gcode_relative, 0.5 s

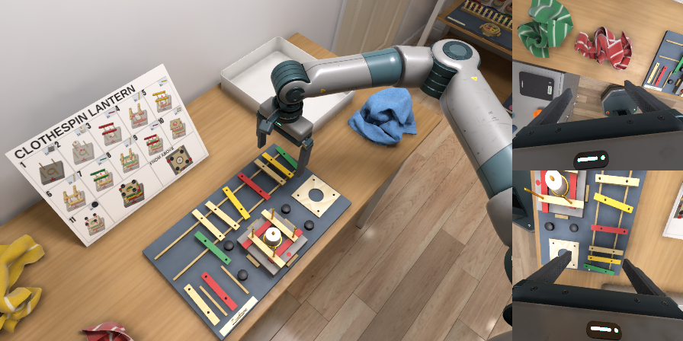R 572 -455 124, -1 1 -100, 93 -38 -1, 125. L 677 244 305, 0 0 -100, 0 -100 0, 128. Base. Camera 444 99 898, 18 -52 -83, -93 -37 3

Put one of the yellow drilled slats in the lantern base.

T1 G91 G1 X8.1 Y-19.6 Z-55.3 A-0.1 B0.0 C-0.4 S124.9
T2 G91 G1 X-0.1 Y-0.3 Z0.1
